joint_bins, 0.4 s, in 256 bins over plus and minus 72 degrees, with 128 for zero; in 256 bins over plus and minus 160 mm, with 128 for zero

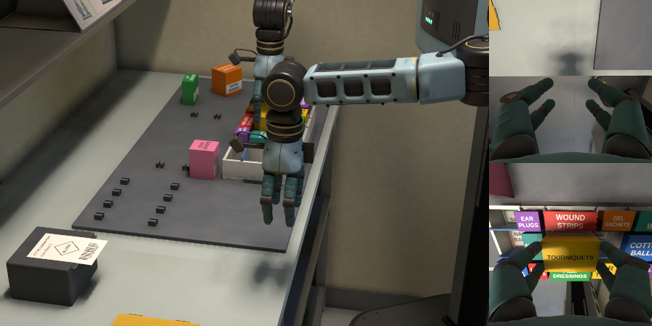R joints 76 57 -88 116 -101 85 -1, 417 -204 115, 0 0 -100, -48 -88 0, 80, tips 19 -47 131, 19 49 131, -19 48 131, -19 -48 131. L joints 89 43 -98 76 -89 82 -87, 559 259 135, 0 0 -100, -51 -86 0, 49, tips 19 33 131, 19 -32 131, -19 -32 131, -19 32 131. Torso joints 682. Base. Camera 992 1365 810, -28 -85 -45, -95 31 0

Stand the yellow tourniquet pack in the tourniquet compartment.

126 127 127 127 126 126 128 148 128 128 128 128 128 128 128 128 128 128 128 128 128 128 128 128 128 128 128 111 128 128 128 128 128 128 128 128 128 128 128 128 128 128 128 128
